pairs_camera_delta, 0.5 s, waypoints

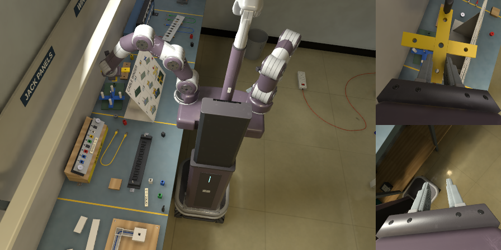R 384 -215 1839, -38 18 91, 76 -50 41, 36. L -405 -281 1682, -8 0 100, 100 -1 8, 27. Base. Camera 1553, 6 -57 -82

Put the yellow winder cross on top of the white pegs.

R: position x=+0 y=+0 z=+0 rotation rx=+0.0 ry=+0.1 rz=+0.0 | L: position x=-59 y=+79 z=+72 rotation rx=-1.6 ry=+0.0 rz=+0.4 grip=-27
